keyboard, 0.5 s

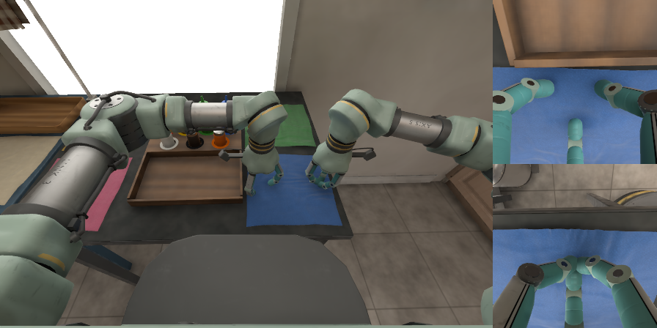R 214 486 337, 0 100 0, -50 0 -87, 0, tips 0 -4 146, 3 5 146, -7 3 143. L 34 485 335, 0 100 0, -51 0 86, 52, tips 0 33 146, 29 -18 146, -31 -18 147. Base. Head 0 50. Camera 510, 0 77 64, 100 0 0

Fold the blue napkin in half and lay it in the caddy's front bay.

R> r4 z20 thumb 0 -13 12 index 13 8 18 middle -13 8 15 L> r4 w1 x7 index -1 1 0 middle 2 0 -1
